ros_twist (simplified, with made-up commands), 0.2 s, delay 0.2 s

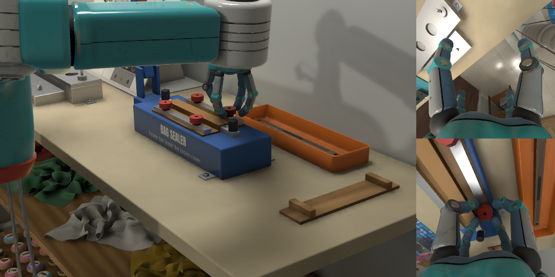R 529 -152 88, 0 1 -100, 32 -95 -1, 36, tips 0 -25 123, 25 0 123, 0 25 123, -25 0 123. L 339 336 190, 0 0 -100, 0 -100 0, 126, tips 0 73 123, 73 0 123, 0 -73 123, -73 0 123. Camera -275 -1090 495, 58 73 -35, 78 -63 -2

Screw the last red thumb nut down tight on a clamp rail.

right_twist: {linear: {x: 0.000, y: 0.000, z: 0.000}, angular: {x: 0.00, y: 0.00, z: 2.23}}
right_gripper: {position: 0.036}
right_thumb: {thumb_x: 0.000, thumb_y: 0.000, thumb_z: 0.000}
right_index: {index_x: 0.000, index_y: 0.000, index_z: 0.000}
right_middle: {middle_x: 0.000, middle_y: 0.000, middle_z: 0.000}
right_ring: {ring_x: 0.000, ring_y: 0.000, ring_z: 0.000}
left_twist: {linear: {x: 0.000, y: 0.000, z: 0.000}, angular: {x: 0.00, y: 0.00, z: 0.00}}
left_gripper: {position: 0.126}
left_thumb: {thumb_x: 0.000, thumb_y: 0.000, thumb_z: 0.000}
left_index: {index_x: 0.000, index_y: 0.000, index_z: 0.000}
left_middle: {middle_x: 0.000, middle_y: 0.000, middle_z: 0.000}
left_ring: {ring_x: 0.000, ring_y: 0.000, ring_z: 0.000}
